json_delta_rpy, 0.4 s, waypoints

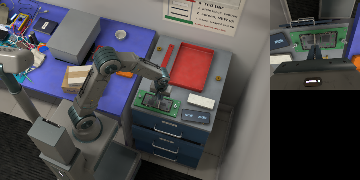R 380 -284 85, 2 1 -100, -9 100 1, 4. Base. Camera -461 -603 1689, 44 25 -86, 43 -90 -4

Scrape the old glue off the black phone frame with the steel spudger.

{"arm": {"position": {"x": -1.7, "y": -6.0, "z": -2.0}, "rotation": {"roll": -0.6, "pitch": 0.4, "yaw": 0.2}, "grip": 0.00}, "base": {"forward": 0.1, "left": 0.0, "turn_left": 0.0}}
